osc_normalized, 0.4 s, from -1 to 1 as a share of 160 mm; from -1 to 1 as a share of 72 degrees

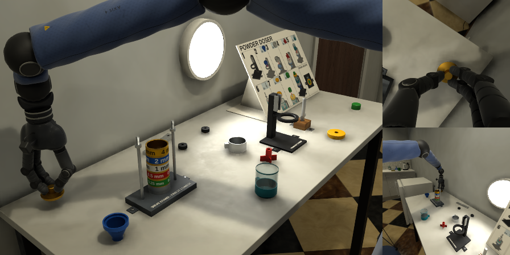R 894 252 63, 0 0 -100, 83 56 0, 7, tips 0 -15 176, 15 16 178, -15 14 177. Base. Camera -2 564 604, 69 -60 -41, -66 -75 -2

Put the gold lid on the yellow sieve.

[-0.001, 0.000, 0.029, 0.000, 0.000, 0.000, 1.00, 0.000, -0.022, 0.011, 0.000, 0.020, 0.007, 0.000, 0.014, 0.008, 0.000, 0.000, 0.000]
